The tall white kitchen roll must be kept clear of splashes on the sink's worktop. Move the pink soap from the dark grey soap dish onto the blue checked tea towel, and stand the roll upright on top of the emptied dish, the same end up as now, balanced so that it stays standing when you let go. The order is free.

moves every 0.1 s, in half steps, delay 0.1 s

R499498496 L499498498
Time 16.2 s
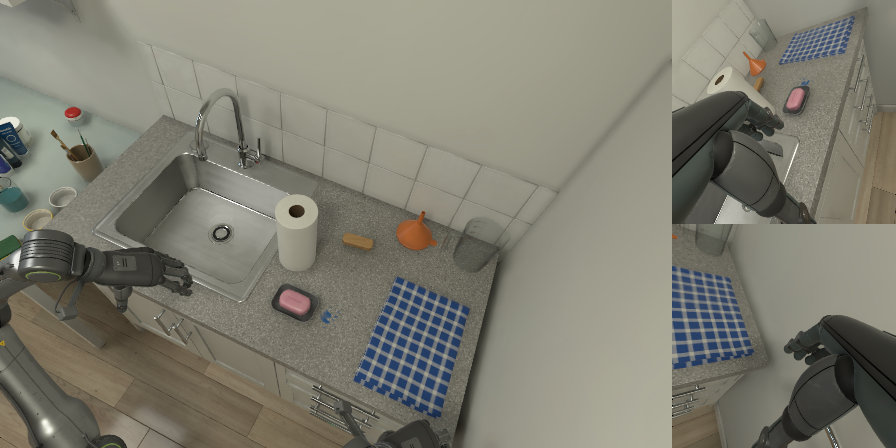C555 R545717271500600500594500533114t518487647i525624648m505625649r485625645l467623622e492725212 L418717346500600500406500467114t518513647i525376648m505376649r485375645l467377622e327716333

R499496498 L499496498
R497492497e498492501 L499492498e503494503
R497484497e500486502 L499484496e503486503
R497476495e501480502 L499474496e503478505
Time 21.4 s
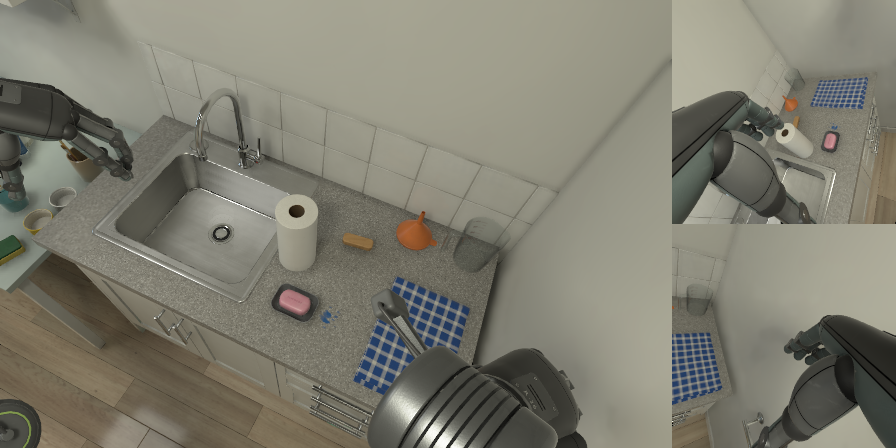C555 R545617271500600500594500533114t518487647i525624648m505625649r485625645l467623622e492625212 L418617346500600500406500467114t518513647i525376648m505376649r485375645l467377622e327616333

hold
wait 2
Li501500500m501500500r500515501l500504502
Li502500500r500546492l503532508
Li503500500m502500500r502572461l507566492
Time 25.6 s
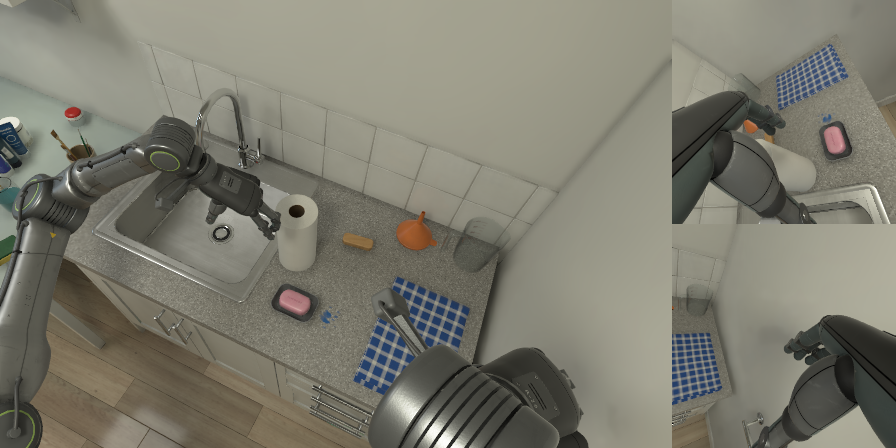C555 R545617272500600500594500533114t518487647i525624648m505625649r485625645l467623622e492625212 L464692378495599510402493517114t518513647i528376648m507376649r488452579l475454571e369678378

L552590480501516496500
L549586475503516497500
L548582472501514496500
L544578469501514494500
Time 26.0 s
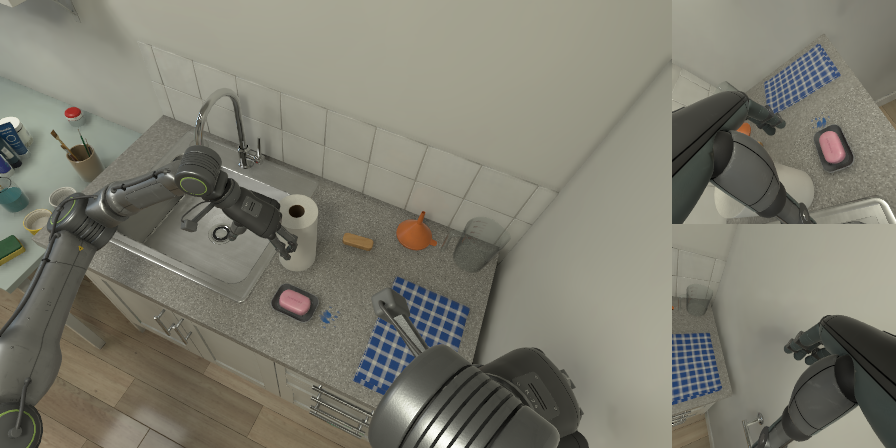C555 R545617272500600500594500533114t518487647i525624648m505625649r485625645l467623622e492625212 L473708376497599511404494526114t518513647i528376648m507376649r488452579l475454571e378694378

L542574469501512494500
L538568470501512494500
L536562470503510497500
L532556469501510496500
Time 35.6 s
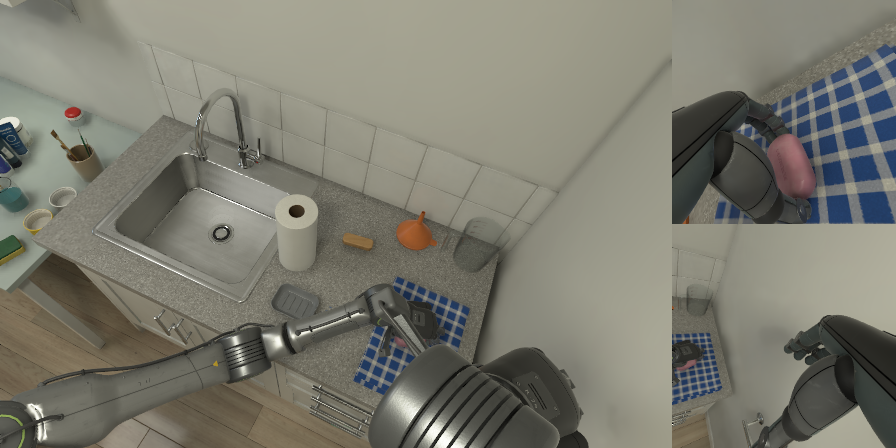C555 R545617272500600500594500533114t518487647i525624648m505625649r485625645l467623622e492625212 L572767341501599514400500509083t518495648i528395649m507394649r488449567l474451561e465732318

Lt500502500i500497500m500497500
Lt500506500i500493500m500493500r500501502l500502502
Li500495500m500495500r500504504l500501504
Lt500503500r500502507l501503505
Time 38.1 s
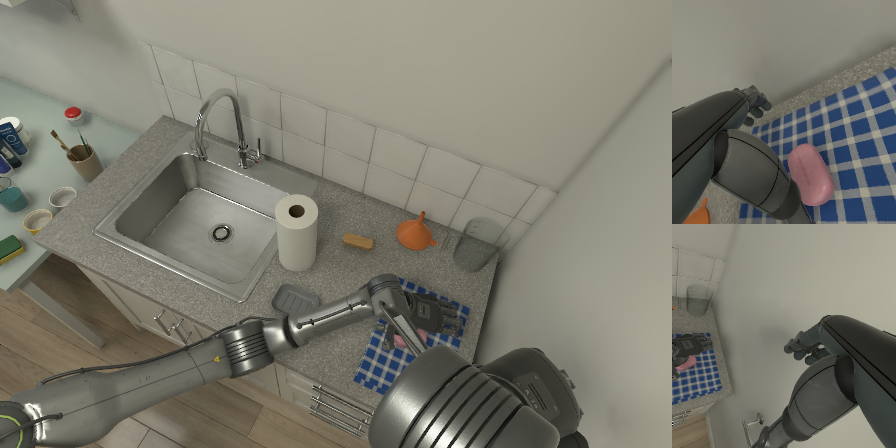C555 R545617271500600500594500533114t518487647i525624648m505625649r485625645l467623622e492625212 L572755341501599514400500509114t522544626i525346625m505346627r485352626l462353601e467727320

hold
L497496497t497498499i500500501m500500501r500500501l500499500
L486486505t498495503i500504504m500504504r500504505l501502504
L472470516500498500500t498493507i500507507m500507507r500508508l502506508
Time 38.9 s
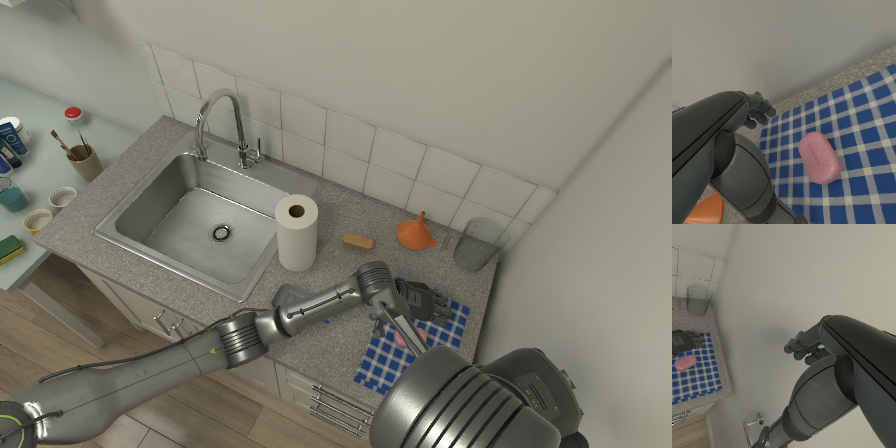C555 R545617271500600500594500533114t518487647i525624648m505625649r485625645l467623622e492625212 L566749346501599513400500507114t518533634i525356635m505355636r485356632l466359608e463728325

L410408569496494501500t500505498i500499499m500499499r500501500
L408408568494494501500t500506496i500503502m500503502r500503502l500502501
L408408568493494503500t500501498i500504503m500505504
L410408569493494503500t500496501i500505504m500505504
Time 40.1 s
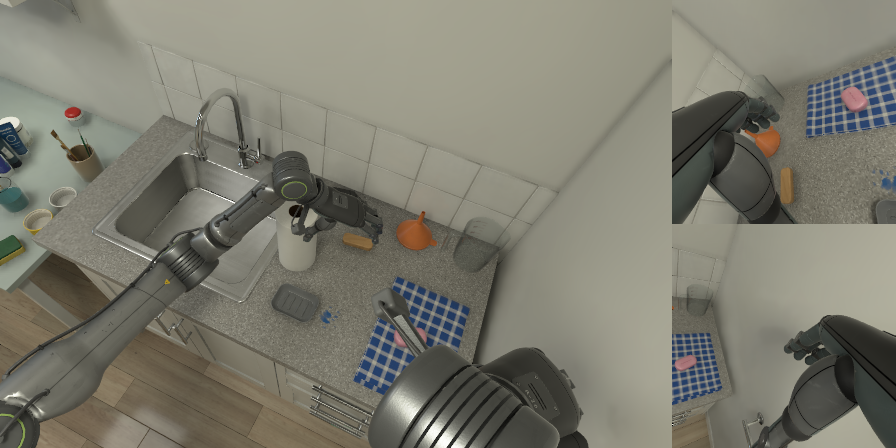C555 R545616272500600500594500533114t518487647i525624648m505625649r485625645l467623622e492625212 L521708381501600505400501498114t518526640i526364641m505363641r485362637l466366614e433708362

L390470589496494501500
L390476589496494501500
L397484587496494501500
L407494581496496501500
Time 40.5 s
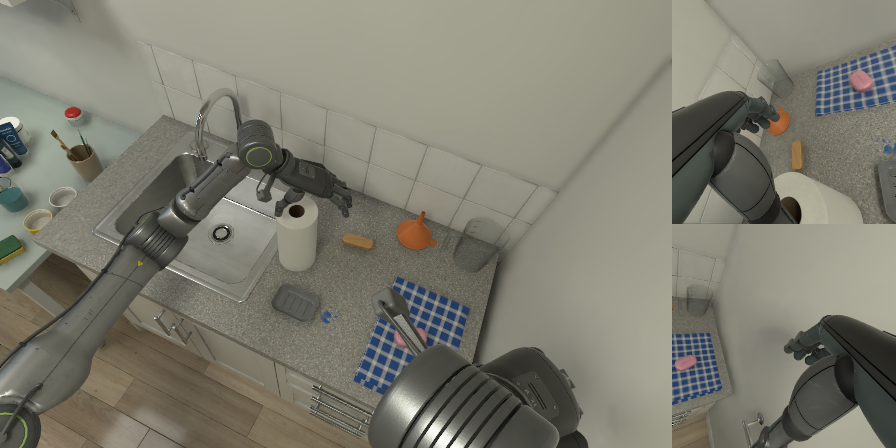C555 R545617272500600500594500533114t518487647i525624648m505625649r485625645l467623622e492625212 L501702397500600502400500494114t518524640i526363641m505363642r485362637l466366614e416701372

L437514557496496501500
L475532527
L501534502
L510522494
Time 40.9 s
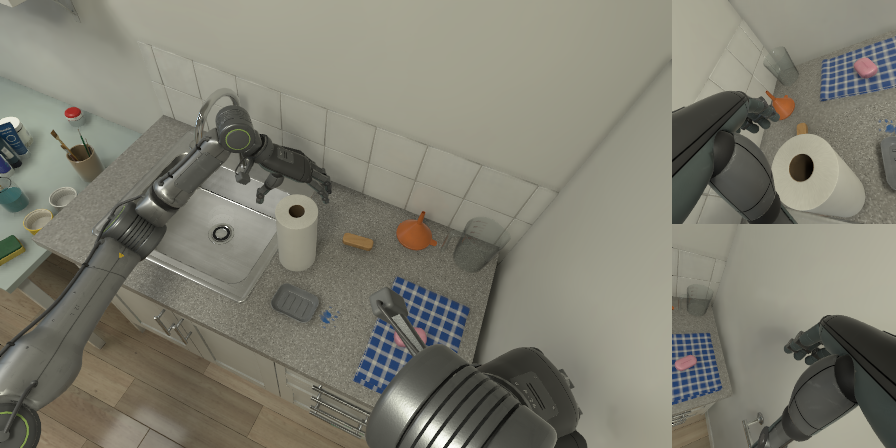C555 R545616272500600500594500533114t518487647i525624648m505625649r485625645l467623622e492625212 L491705406500600500400500492114t518525640i526363641m505363642r485362637l466366614e404698375

hold
hold
hold
hold
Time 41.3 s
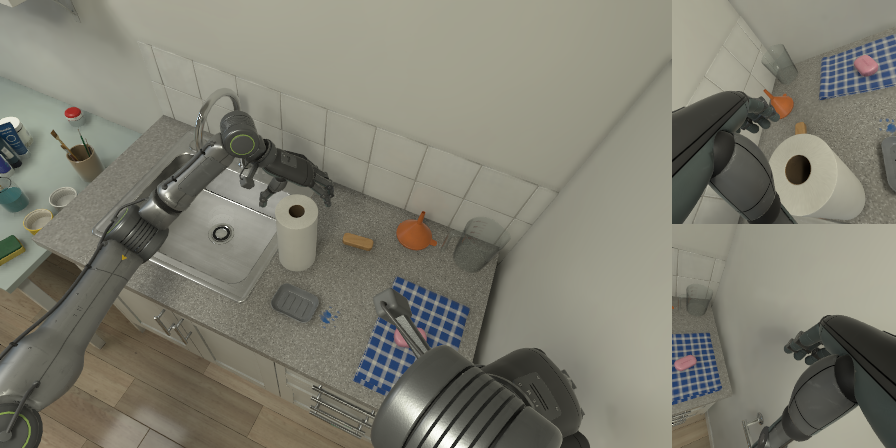C555 R546617271500600500594500533114t518487647i525624648m505625649r485625645l467623622e492625212 L493707406500600500400500492114t518525640i526363641m505363642r485362637l466366614e405700375

L499516496t500499501i499503502m500503502r500502502l500502502
L501536496t500496503i499505504m500506504r500504503l500505504
L501556494i500506504r500505503
L499562494r500505503l500504503
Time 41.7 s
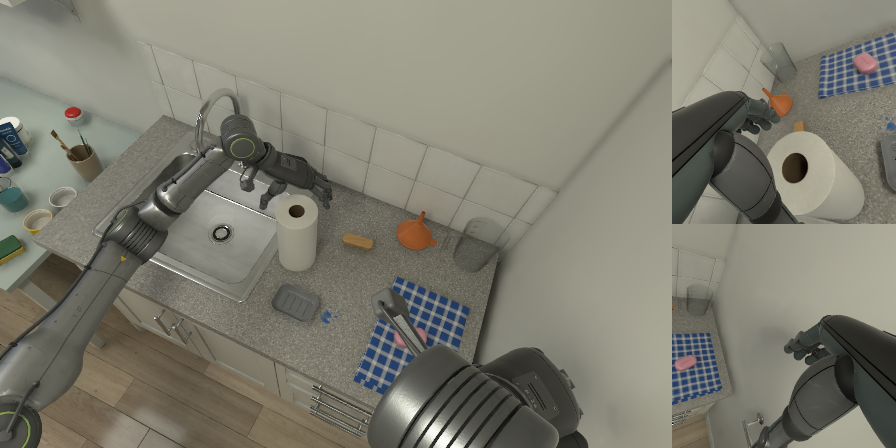C555 R545617271500600500594500533114t518487647i525624648m505625649r485625645l467623622e492625212 L493711406500600500400500492114t518523642i525366644m505367645r486365639l466369617e404701375

L499556494t500497502
L499544496t500498500i500503501m500501500
L499526496t500498501i500501500
hold
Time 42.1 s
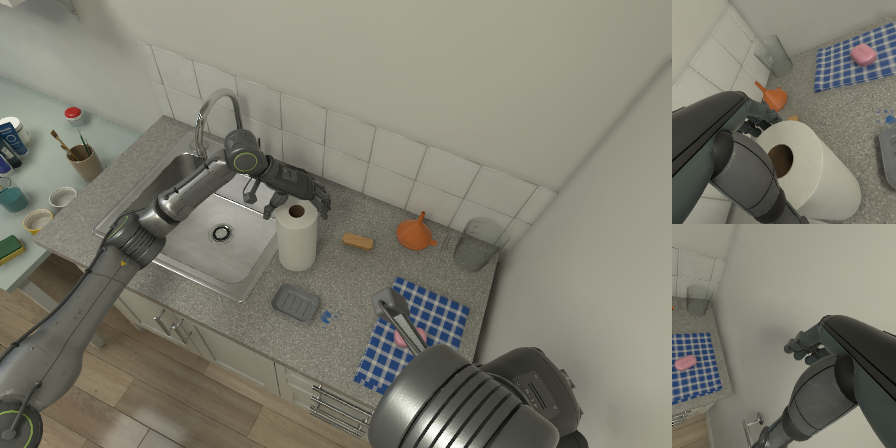C555 R545616272500600500594500533114t518487647i525624648m505625649r485625645l467623622e492625212 L493720406500600500400500492114t518519643i525371646m505370646r486369641l466371619e401707374

hold
Li500499500
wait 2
Lt500497502i500503502m500503502r500503502l500507505
Lt500493503i500507503m500507503r500507503l500510506
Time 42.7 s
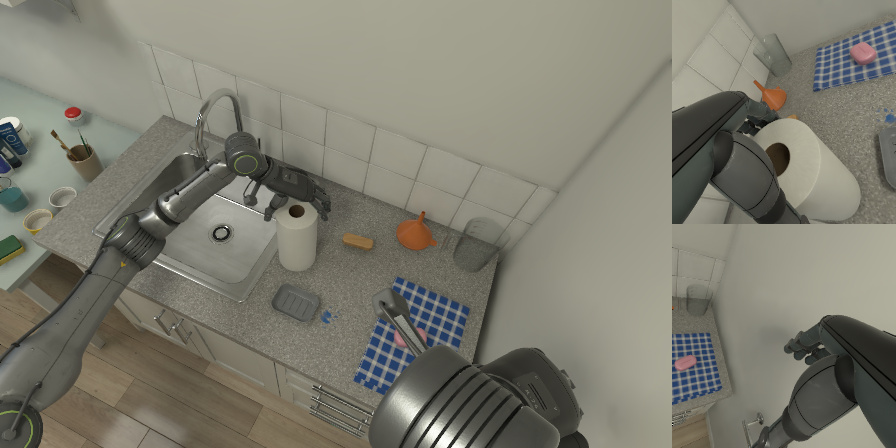C555 R545617271500600500594500533114t518487647i525624648m505625649r485625645l467623622e492625212 L493721406500600500400500492114t518518644i525370645m505370646r486369642l466372619e401708374

Lt500490504i500510504m500510503r500510503l501511506
Lt500489503i500502501m500511502r500511502l501507504
Lt500501500m500511501r499510500
Lm500510500r499510500l500502501
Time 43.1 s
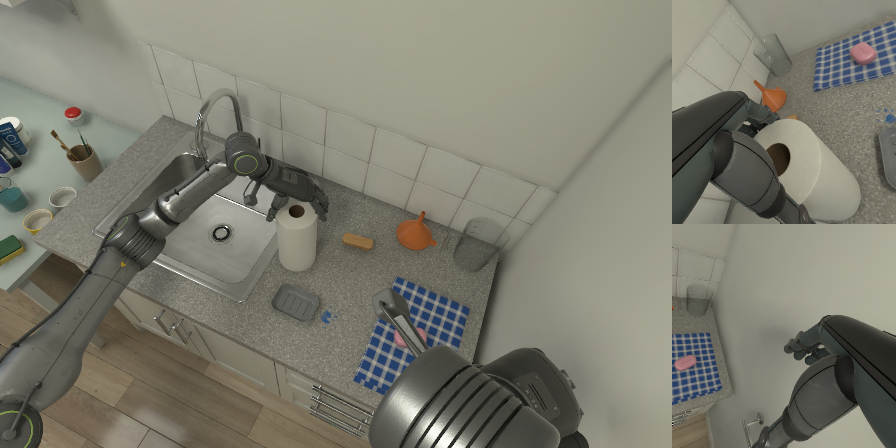C555 R545617271500600500594500533114t518487647i525624648m505625649r485625645l467623622e492625212 L493721406500600500400500492114t518512647i526372647m505381649r486381645l467383626e401708374

Lt500498500i499506502m500499499r500501500l500499500
Lt500483504i499510503m500499500
Lt500472505i499513504m500501500
Lt500472504i500513503m500506500
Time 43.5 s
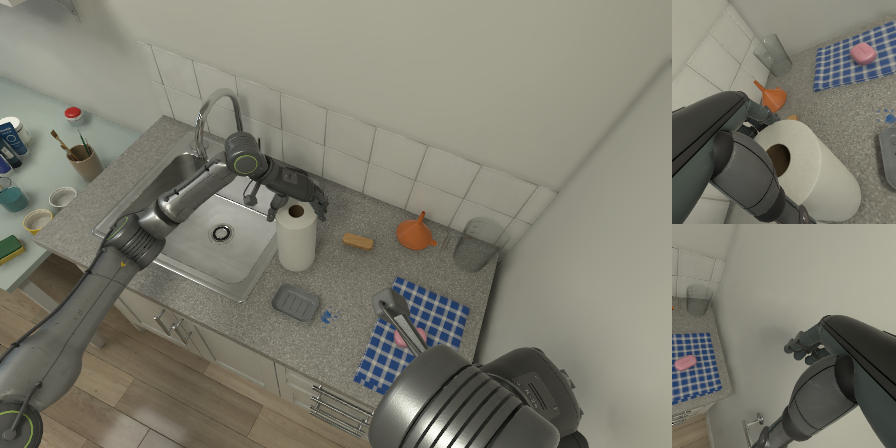C555 R545617272500600500594500533114t518487647i525624648m505625649r485625645l467623622e492625212 L493721406500600500400500492114t518512647i525375648m505383649r485384645l467384626e401708374

Lt501474504i500517504m500510500
Li500520504m500510500r500503500l500503501
Li500516504m500510500
Li499514503l500502501
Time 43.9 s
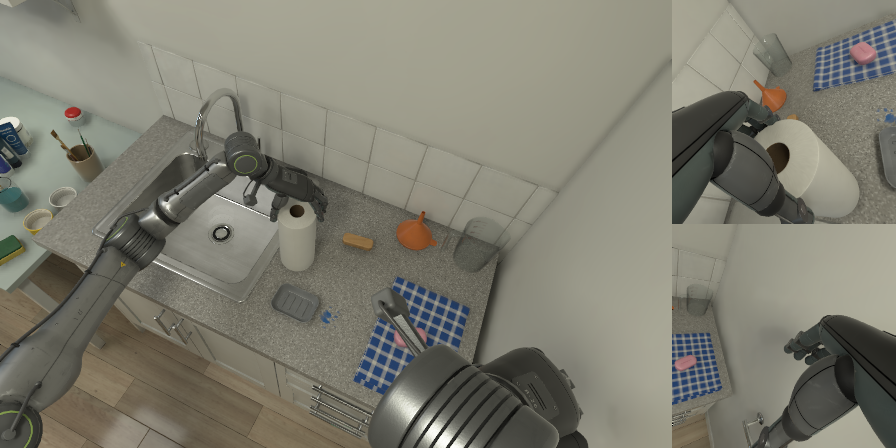C555 R545617272500600500594500533114t518487647i525624648m505625649r485625645l467623622e492625212 L493721406500600500400500492101t517502649i525381649m505385649r485385645l467385626e401708374

L499490496
L497478495
L497458495
L498438491
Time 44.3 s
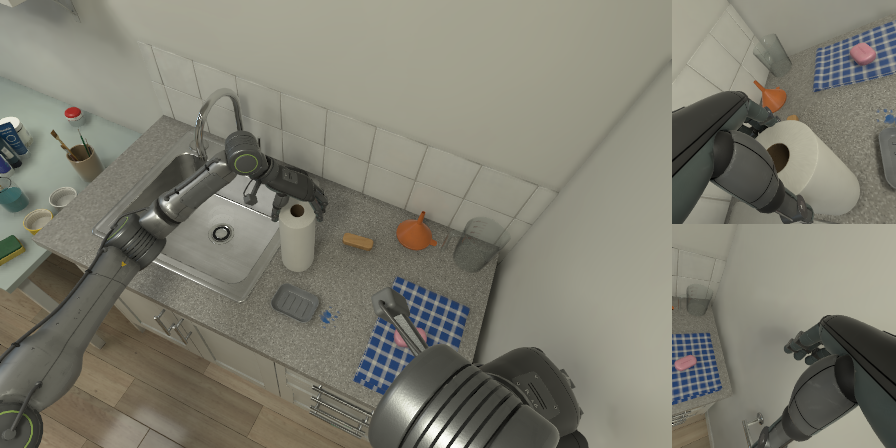C555 R545617272500600500594500533114t518487647i525624648m505625649r485625645l467623622e492625212 L493720406500600500400499492096t518499650i525383650m505388649r485386645l467386627e401707374

L497432477500506498500
L495440452500516500500t500483501i500510501m500509500r500502500l500501500
L495456425500528500500r500503500l500502501
L495476402500536500500
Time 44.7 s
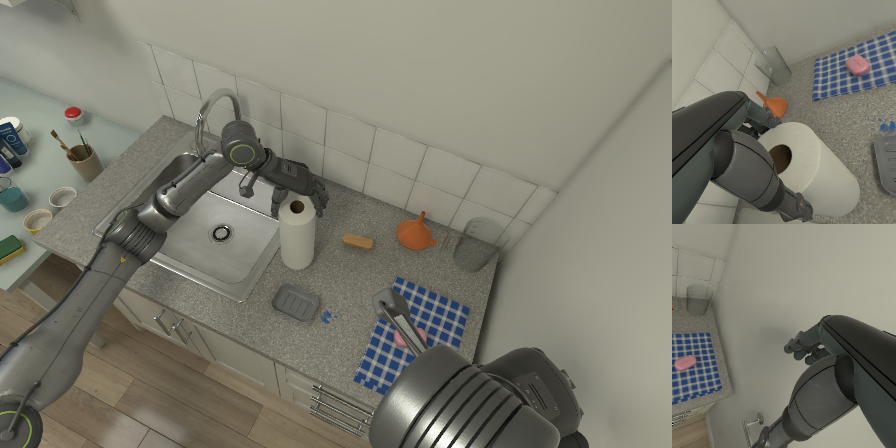C555 R545617271500600500594500533114t518487647i525624648m505625649r485625645l467623622e492625212 L493711401500600500400500497091t518496651i525386650m505388649r485387645l467387627e403703375

L494488388500540500500t499484500m500510500r500502500
L493496381500544500500
L493496381500542500500
L496496388498542500500t500483500i501508501m500511500r500502500l500501501
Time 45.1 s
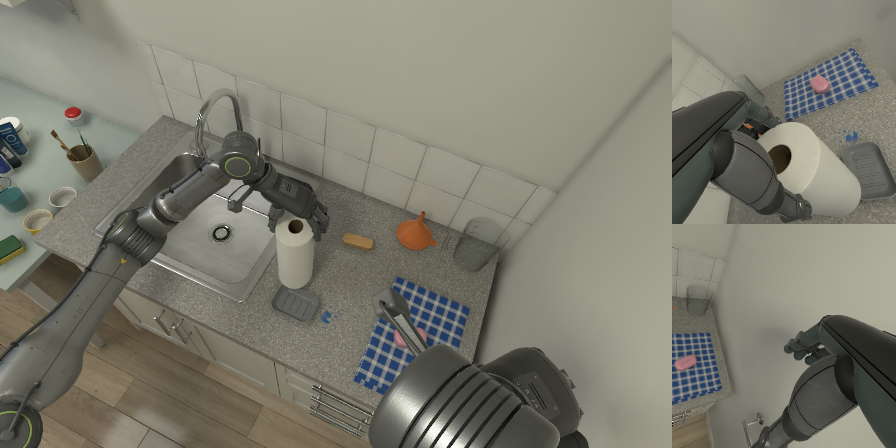C555 R545617272500600500594500533114t518487647i525624648m505625649r485625645l467623622e492625212 L493709384500600501402500520089t517495650i525388650m505389649r485390645l467388628e402704375

L497498401498536500500
L498500415498532501500
L497506436498524501500
L498514458
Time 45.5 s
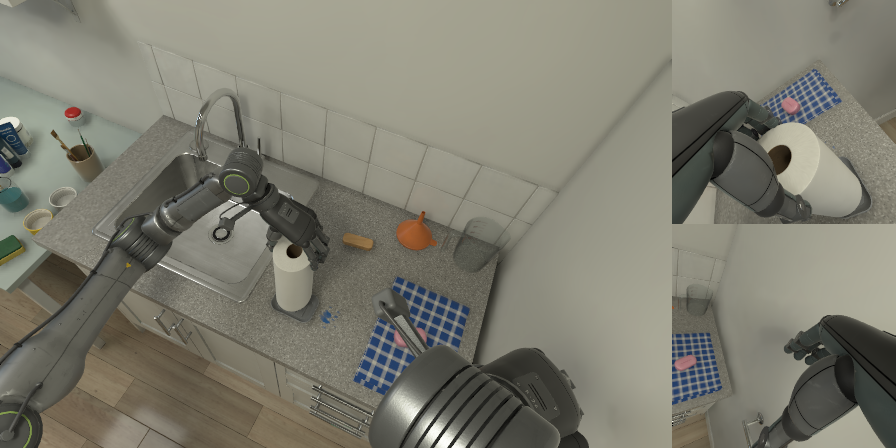C555 R545617271500600500594500533114t518487647i525624648m505625649r485625645l467623622e492625212 L492709368500600501408500539089t517495650i525389650m505390649r486391645l467389628e405707374

L497516477
hold
hold
hold
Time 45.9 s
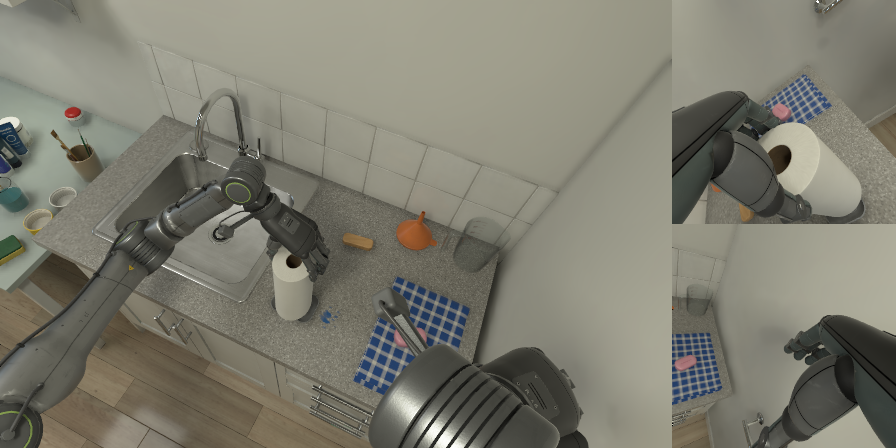C555 R545617272500600500594500533114t518487647i525624648m505625649r485625645l467623622e492625212 L492712365500600500410500543088t517495650i525389650m505390649r486391645l467389628e406710373

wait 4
L499498496
hold
hold
L503504497502500499500
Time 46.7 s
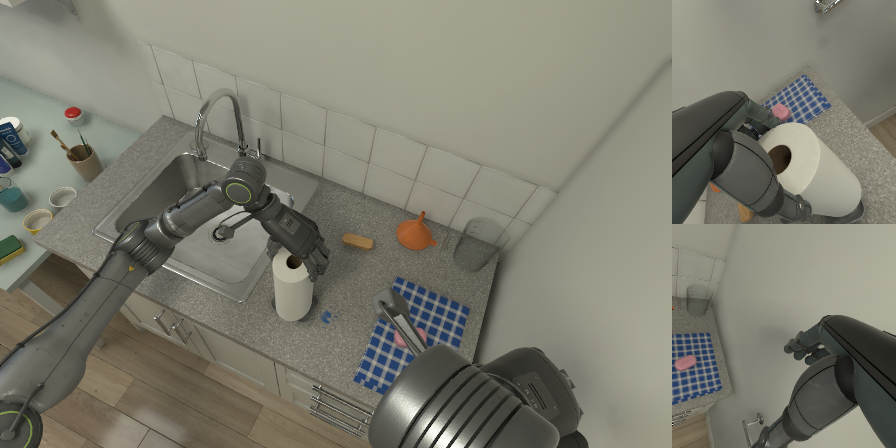C555 R545617272500600500594500533114t518487647i525624648m505625649r485625645l467623622e492625212 L493712365500600500410500543088t517495650i525389650m505390649r486391645l467389628e406710373

L505512497503500497500
L504518499
L502518499
hold
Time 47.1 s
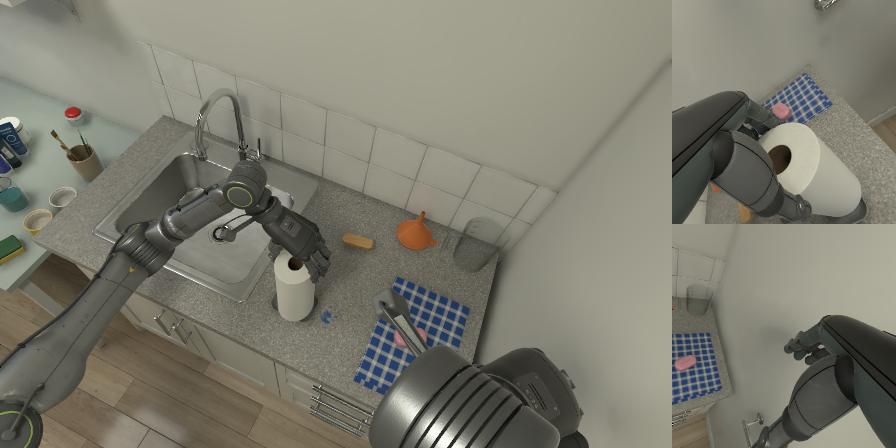C555 R545617271500600500594500533114t518487647i525624648m505625649r485625645l467623622e492625212 L494714365501600501410501543088t517495650i525389650m505390649r486391645l467389628e406711372

Lt500482500m499511500r500501500l500501501
L500508498
hold
L499508498
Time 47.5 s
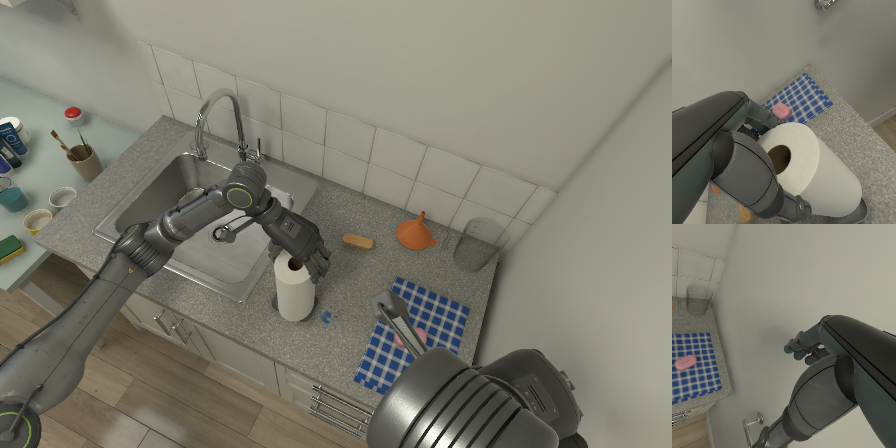C555 R545617271500600500594500533114t518487647i525624648m505625649r485625645l467623622e492625212 L494714365501600501410501543088t517496649i525389650m505390649r486392645l467391629e406712372

hold
Lt500490500i500503500m500505500l500499500
Lt501500500i500501500m500501500
L499508498t500501500i500499500m500499500r500499500
Ll500499500
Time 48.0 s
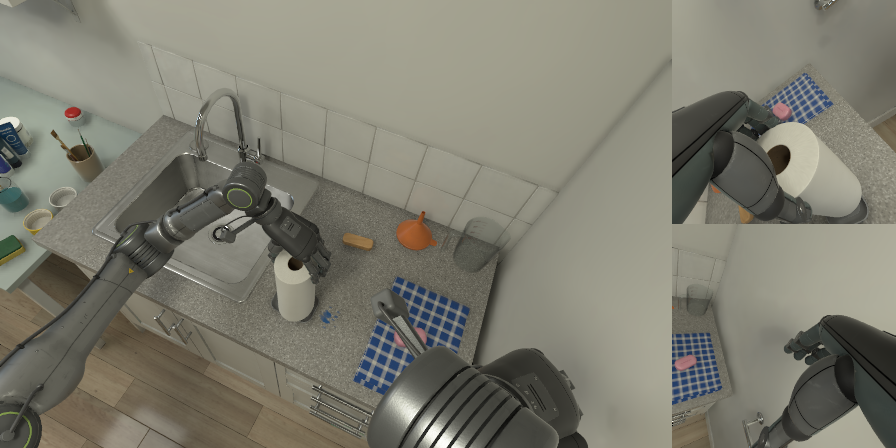C555 R545617271500600500594500533114t518487647i525624648m505625649r485625645l467623622e492625212 L494715365501600501410501543091t517498649i525389650m505389649r486392645l467391629e405712372

Lt500499500i500499500m500499500r500498500l500499499
Lt500499501i500499501m500499500r500498500l500498499
Lt500503501i500498501m500495500r500494500l500495498
Lt500510499i500491499m500488500r500488500l499489495
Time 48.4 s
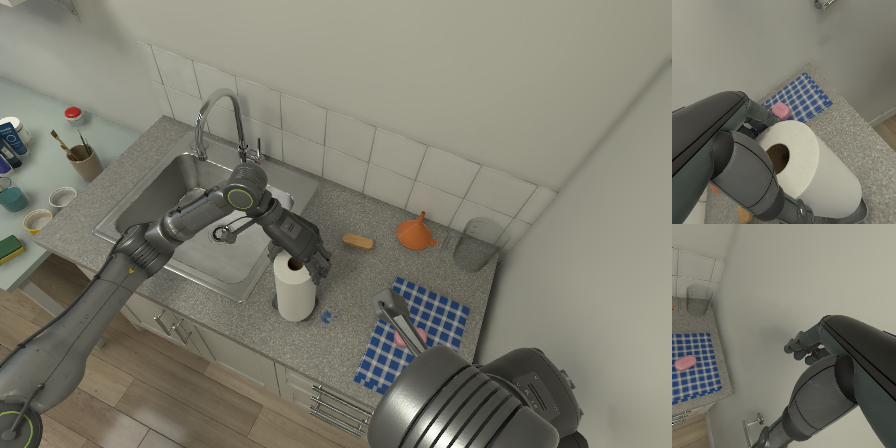C555 R545616271500600500594500533114t518487647i525624648m505625649r485625645l467623622e492625212 L494715365501600501410501543099t517502649i525383650m505387649r486390645l468393630e405712372

Lt501514496i499488496m500484498r500483498l499486494
Lt502515494i499486494m500487497r500485497l499486493
L499502498t502514493i499486493m500494497
Lt500504498i500493496l500495497
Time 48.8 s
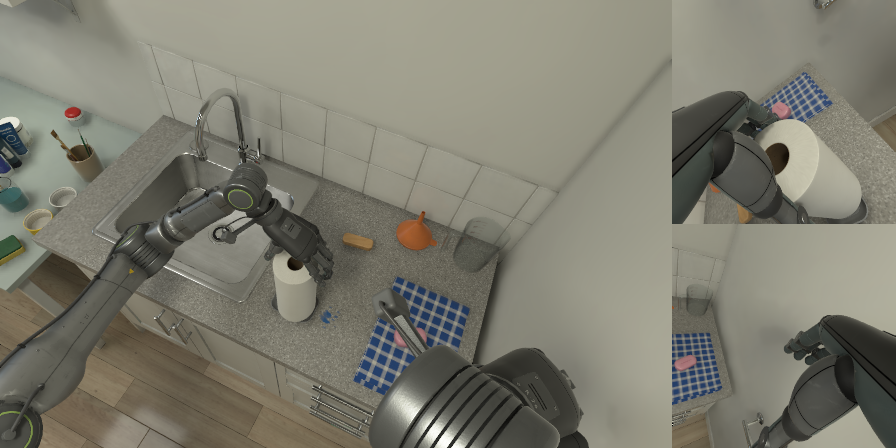C555 R546617272500600500594500533114t518487647i525624648m505625649r485625645l467623622e492625212 L494716365501600501410501543114t518519645i525370646m505371647r485372643l467378623e405712372

Lt502498501i501498499l500496497
Lt500495502i501500500
Lt502497501
Lt498499500
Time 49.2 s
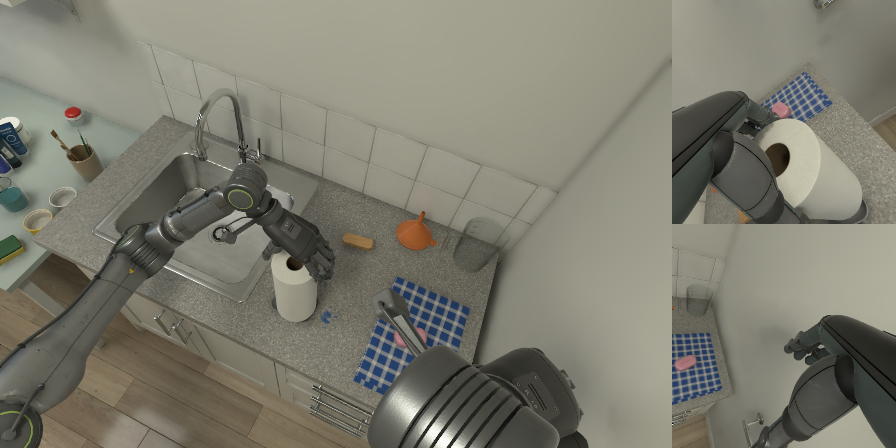C555 R545616271500600500594500533114t518487647i525624648m505625649r485625645l467623622e492625212 L494716365501600501410501543114t520519644i525369646m505370646r485370642l467374620e405712372

L499490498i500497498
L499476498i500497497
L497452497
L497428495i500499499
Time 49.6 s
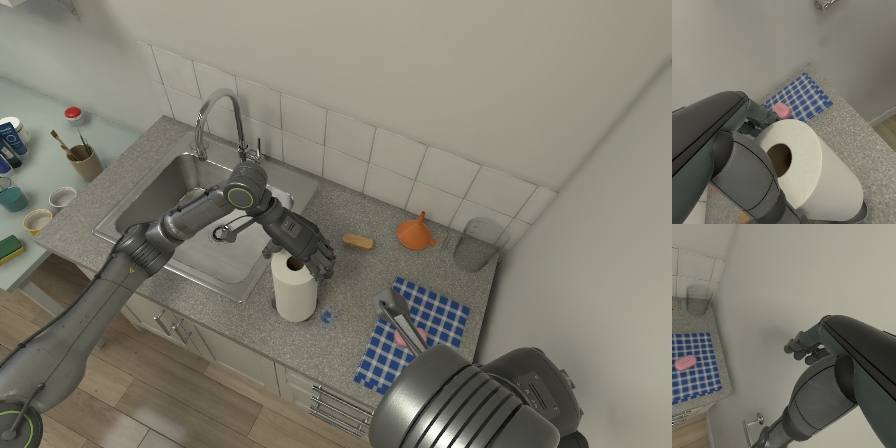C555 R545617272500600500594500533114t518487647i525624648m505625649r485625645l467623622e492625212 L494714365501600501410501543114t518518644i525369645m505370646r485370642l467373619e405712372

L481412491i500502501
L459408484
L436414476i500503501
L423424471
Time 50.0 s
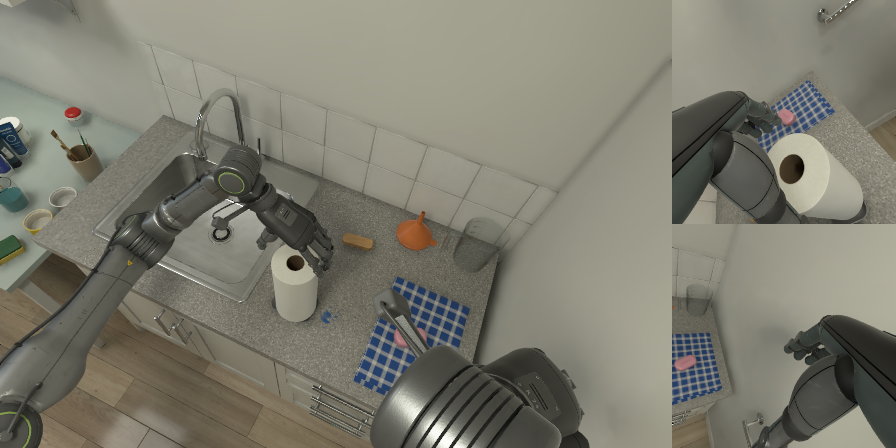C555 R546617271500600500594500533114t518487647i525624648m505625649r485625645l467623622e492625212 L490701364501600501410501543114t518518644i525370645m505370646r485370642l467373619e407704374

L424438472
L438452477
L457466482
hold
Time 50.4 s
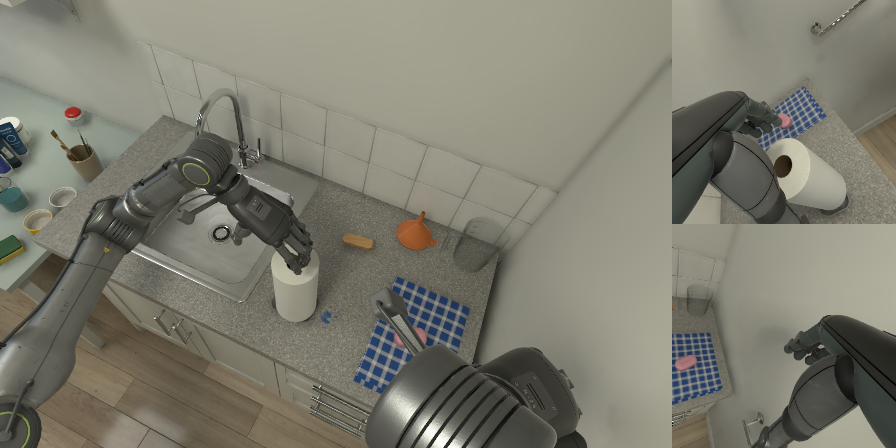C555 R545616271500600500594500533114t518487647i525624648m505625649r485625645l467623622e492625212 L479691360502600501410501543114t518518644i525371646m505370646r485370642l467373619e396694377

hold
hold
hold
hold
